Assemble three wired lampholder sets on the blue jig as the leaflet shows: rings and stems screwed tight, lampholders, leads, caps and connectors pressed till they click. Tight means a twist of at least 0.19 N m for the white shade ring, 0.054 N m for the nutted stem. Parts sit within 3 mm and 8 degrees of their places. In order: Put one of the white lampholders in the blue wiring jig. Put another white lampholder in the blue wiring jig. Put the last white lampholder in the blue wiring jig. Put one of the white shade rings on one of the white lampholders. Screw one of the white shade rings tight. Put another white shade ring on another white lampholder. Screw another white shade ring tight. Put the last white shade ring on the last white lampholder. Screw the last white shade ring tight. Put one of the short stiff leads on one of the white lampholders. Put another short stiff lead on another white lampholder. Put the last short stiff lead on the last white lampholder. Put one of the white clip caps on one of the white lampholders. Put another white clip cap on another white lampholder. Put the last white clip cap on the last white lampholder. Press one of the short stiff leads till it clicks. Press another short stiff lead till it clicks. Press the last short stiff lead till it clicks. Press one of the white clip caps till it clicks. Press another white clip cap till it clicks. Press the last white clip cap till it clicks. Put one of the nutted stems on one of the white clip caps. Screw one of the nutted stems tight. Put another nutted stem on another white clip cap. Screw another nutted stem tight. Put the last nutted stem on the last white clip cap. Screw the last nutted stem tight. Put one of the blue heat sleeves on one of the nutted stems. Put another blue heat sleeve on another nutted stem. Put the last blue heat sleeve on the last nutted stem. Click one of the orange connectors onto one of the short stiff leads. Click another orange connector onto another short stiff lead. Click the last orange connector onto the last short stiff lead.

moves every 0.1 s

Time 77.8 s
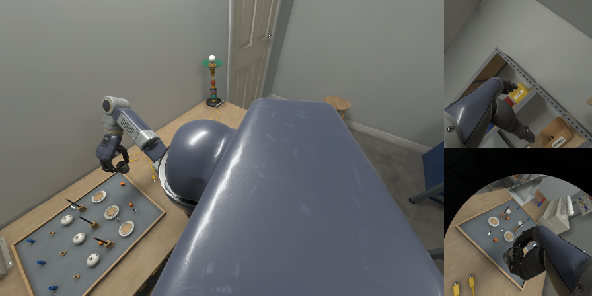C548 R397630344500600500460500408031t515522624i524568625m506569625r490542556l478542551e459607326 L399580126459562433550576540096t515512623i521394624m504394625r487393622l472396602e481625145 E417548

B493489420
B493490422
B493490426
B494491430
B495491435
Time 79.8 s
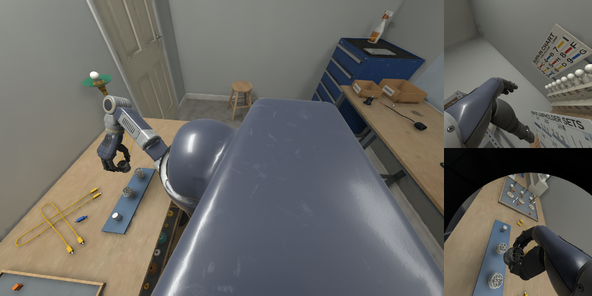C548 R399630346500600500458500409031t515522624i524568625m506569625r490542556l478542551e460607327 L397580128458562434551577539096t515512623i521394624m504394625r487393622l472396602e480625145 E418548

E577506
E608508
E632510
E646511
E650512
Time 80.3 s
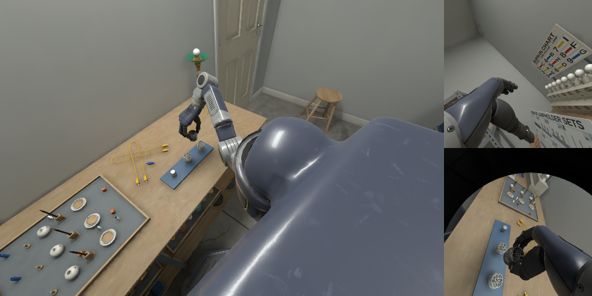C550 R478629383500600500416500446031t515522624i524568625m506569625r490542556l478542551e519606335 L359579201429562467564577506096t515512623i521394624m504394625r487393622l472396602e437624172 E451550

E642511
E624510
E596508
E562505
hold
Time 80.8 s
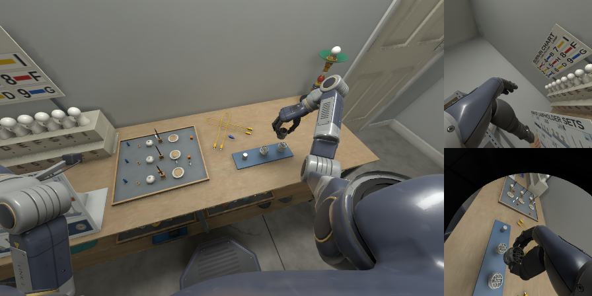C553 R573628369500600500400500506031t515522624i524568625m506569625r490542556l478542551e578605305 L369578293423562516555576467096t515512623i521394624m504394625r487393622l472396602e415623222 E487553

hold
hold
hold
hold
hold
R495501498500505500500
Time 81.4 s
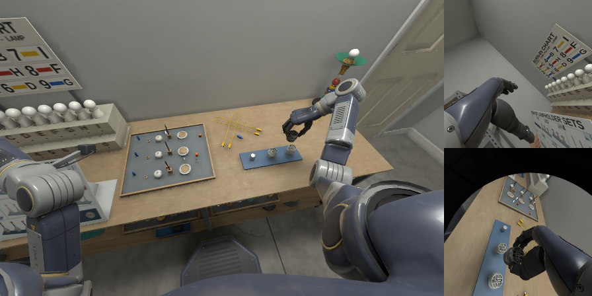C553 R579628366500600500401500511031t515522624i524568625m506569625r490542556l478542551e581605302 L372578299424562519553577464096t515512623i521394624m504394625r487393622l472396602e415623226 E489553

R489504497500511500500
R485507497500515500500
R483508497500517500500
R482509496500518500500
R482509496500519500500
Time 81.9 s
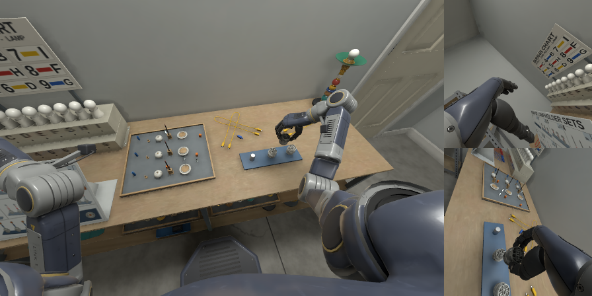C553 R571633364500600500409500541031t515522624i524568625m506569625r490542556l478542551e574614295 L372578299424562519554576464096t515512623i521394624m504394625r487393622l472396602e415623226 E489553

R482508496500519500500t500520495m500489496
R482508496501518500500t500523494i499490497m500487495
R482509497501518500500t500521495i499491498m500488496r500501500
R482509497500519500500t501518496i499493498m499489496
R482508496500519500500
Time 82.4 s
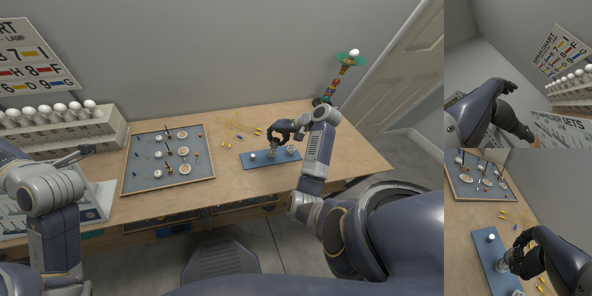C553 R561637363500600500429500570031t514522624i524567625m506569625r490543556l478542551e565623285 L372578299424562519554576464096t515512623i521394624m504394625r487393622l472396602e415623226 E489553

R482508496500518500500
R482509496500518500500t503522494i498492498m500488495
R482509497501519500500t503525493i498490498m500487495
R482509497501519500500t502522494i499492498m500488496
R482508496500518500500t501520495m500489496
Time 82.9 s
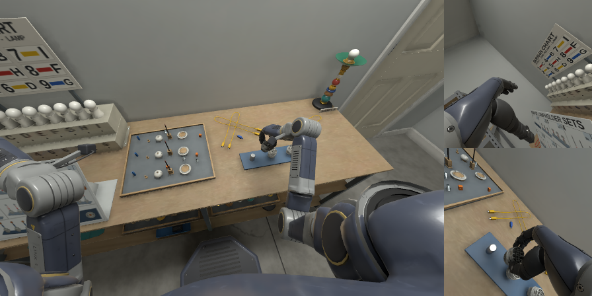C553 R551643361500600500458500591031t515522624i524568625m506569625r490543556l478542551e558628273 L372578299424562519554576464096t515512623i521394624m504394625r487393622l472396602e415623226 E489553

R482508496500518500500t501519495i499493498
R482509497500519500500t502522495i499492498
R483509497500518500500t502520495i499493498
R484507497501516500500t502522495i499491498m499488496
R488505497501513500500t502524493i498490497m499487495
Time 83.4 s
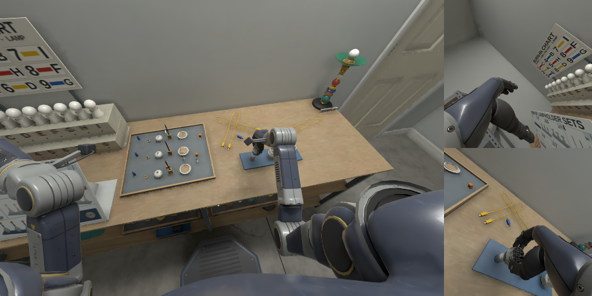C553 R542647360500600501489499599031t515522624i524568625m506569625r490543556l478542551e554630266 L372578299424562519554576464096t515512623i521394624m504394625r487393622l472396602e415623226 E489553

R492504498500509500500t502522494i498492498m499488496
R496502499500505500500t501519495m500489496
Ri499493498
hold
hold
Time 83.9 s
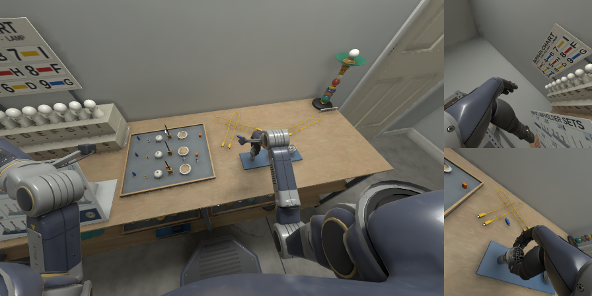C553 R540648360500600501495499600031t515522624i523568625m506569625r490543556l478542551e553631265 L372578299424562519554576464096t515512623i521394624m504394625r487393622l472396602e415623226 E489553

hold
R501500499
R502500498
R502500498499500500500
hold
hold
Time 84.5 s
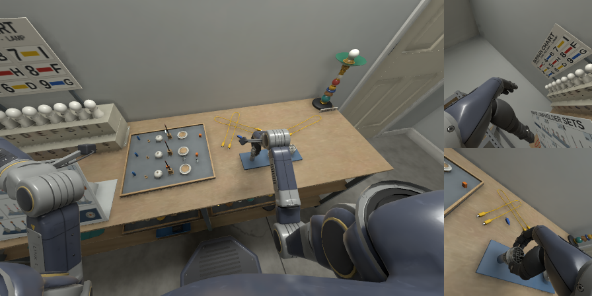C553 R540648360500600500495500600031t515522624i523568625m506569625r490543556l478542551e553631265 L372578299424562519554576464096t515512623i521394624m504394625r487393622l472396602e415623226 E489553

hold
R499509501
R498517503
R498518502501501500500
R500516501
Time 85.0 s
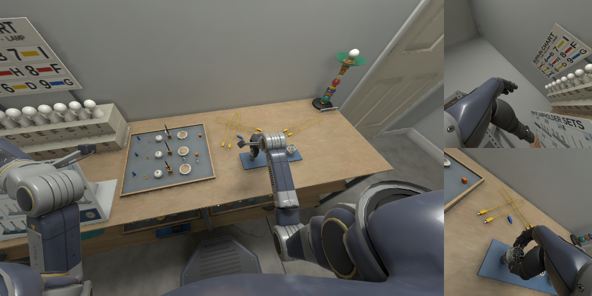C553 R539655361500600500496500600031t515522624i523568625m506569625r490543556l478542551e553631263 L372578299424562519554576464096t515512623i521394624m504394625r487393622l472396602e415623226 E489553

R500516499
R501517499500500500500
R501515499
R501514499t501520495i499492498
R501516499t501523494i499491498m500489496
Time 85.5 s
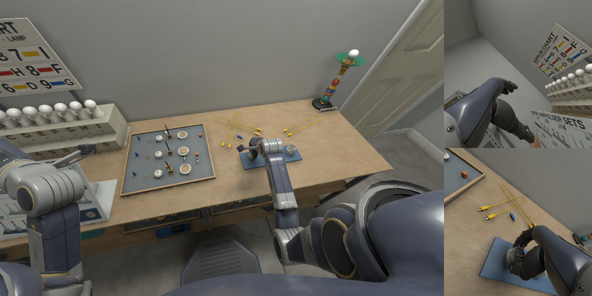C553 R540661362500600502496498600031t515521624i523567624m506568624r490543556l478542551e553631262 L372578299424562519554577464096t515512623i521394624m504394625r487393622l472396602e415623227 E489553

R501518498t501527492m500488496
R501516498t502529492i499490498
Ri499490497
hold
hold
R501510497t501515497i499496499m500494499
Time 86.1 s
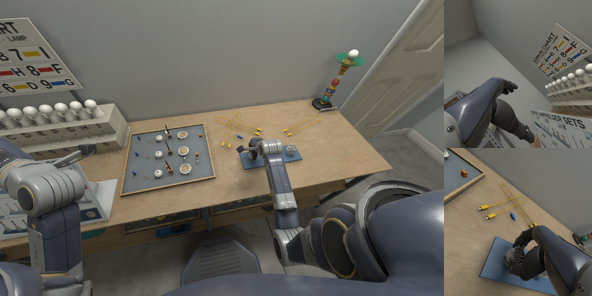C553 R540662362501600502496498600031t515521624i524565624m506568623r490543556l478542551e553631261 L372578299424562519554576464096t515512623i521394624m504394625r487393622l472396602e415623227 E489553

R501506497t500501500i500500501m500500501
R501504498t500498500i500501500m500501500
R501502498t500497500i500502500m500503500
R501500497t500497500i500504500m500504501
R498499497500499500500t500493500i500511500m500510501r500499502l500499501
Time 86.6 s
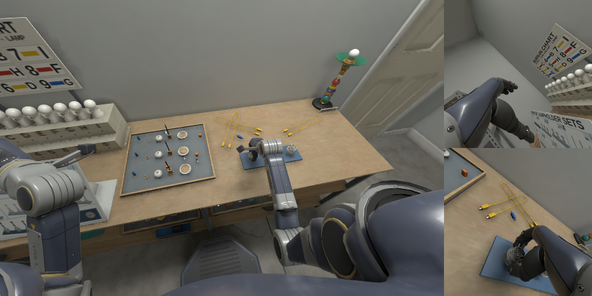C553 R540662361501600500496500600038t515517624i524570625m506571624r490543556l478542551e553631260 L372578299424562519554576464096t515512623i521394624m504394625r487393622l472396602e415623226 E489553

R488498496500495500500t500485500i500521500m500520501r500500504l500498505
R475497494500490500500t500489500i500517500m500516501r500499504l500499504
R464497493500486500500m500509501r500497504l501498504
R457497492500484500500r500497504l501499504
R455497491501483501500r500499504l501499504
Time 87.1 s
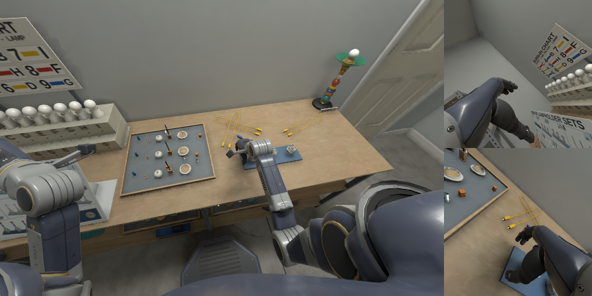C553 R522660357501600501474500596068t515505624i524588625m507588625r490540563l479539557e553631261 L372578299424562519554576464096t515512623i521394624m504394625r487393622l472396602e415623226 E489553

R455497490501482501500r500501503
R455497490500482501500r500500502
R454497491500482501500r500500502l500500501
R454498491500482501500
R455497491501483501500
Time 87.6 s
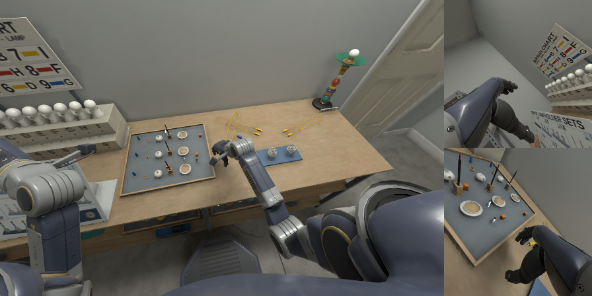C553 R497659352499600501443499582068t515505624i524588625m507588625r490540566l479539560e552630266 L372578299424562519554576464096t515512623i521394624m504394625r487393622l472396602e415623226 E489553

R455497491501483501500
R455497491500482501500
R455497491500482501500
R455497491500483501500
R455497491500483501500
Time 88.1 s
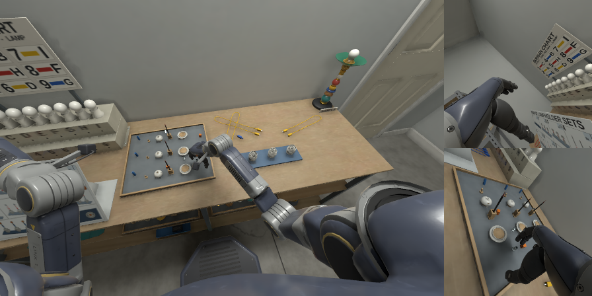C553 R472658347498600501419498559068t515505624i524588625m507588625r490540566l479539560e547627278 L372578299424562519554576464096t515512623i521394624m504394625r487393622l472396602e415623226 E489553

R457498491501483501500
R462501492501485501500
R470504493500488501500
R482511496500493501500
R493516498500497501500
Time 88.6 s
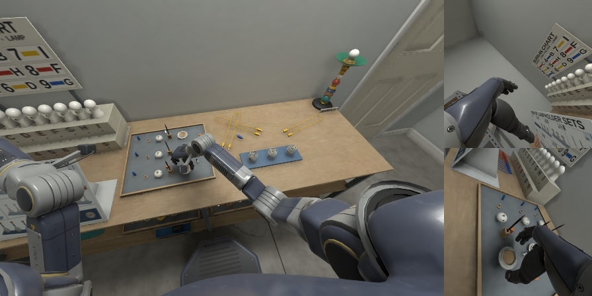C553 R456662344498600501408498540068t515505624i524588625m507588625r490540566l479539560e541623287 L372578299424562519554576464096t515512623i521394624m504394625r487393622l472396602e415623226 E489553

R499511498
hold
hold
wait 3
R502499500
hold
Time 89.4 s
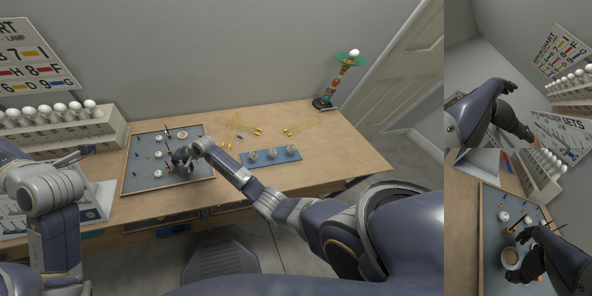C553 R455663344497600501408497540068t515505624i524588625m507588625r490540566l479539560e540623286 L372578299424562519554576464096t515512623i521394624m504394625r487393622l472396602e415623226 E489553

R501499500
hold
hold
R501506499
R501513499501500500500
R501514498
